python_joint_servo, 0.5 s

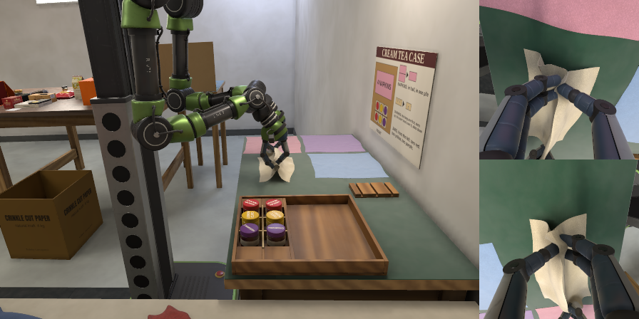R joints -32 -11 115 -24 -71 -143, 410 -62 57, 0 0 -100, -100 7 0, 0, tips 0 -6 142, 12 7 144, -12 8 145. L joints -22 -15 117 -18 -67 -152, 415 117 56, 0 0 -100, 100 7 0, 0, tips 0 6 141, 12 -6 144, -12 -5 145. Torso joints 719. Base. Camera 372 -1144 487, -7 93 -35, 100 6 -5
right.servo_j([-0.563, -0.196, 2.000, -0.415, -1.235, -2.488])
right.gripper.move(0.000)
right.move_thumb(0.000, -0.006, 0.142)
right.move_index(0.012, 0.007, 0.144)
right.move_middle(-0.012, 0.008, 0.145)
left.servo_j([-0.390, -0.253, 2.044, -0.314, -1.164, -2.651])
left.gripper.move(0.000)
left.move_thumb(0.000, 0.006, 0.141)
left.move_index(0.012, -0.006, 0.144)
left.move_middle(-0.012, -0.005, 0.145)
torso.move(0.719)
base.move(0.000, 0.000, 0.000)

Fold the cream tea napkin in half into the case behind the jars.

right.move_thumb(0.000, 0.007, 0.135)
right.move_index(0.012, -0.004, 0.139)
right.move_middle(-0.012, -0.004, 0.139)
left.servo_j([-0.391, -0.254, 2.052, -0.314, -1.172, -2.652])
left.move_thumb(0.000, -0.006, 0.135)
left.move_index(0.012, 0.005, 0.139)
left.move_middle(-0.012, 0.008, 0.139)
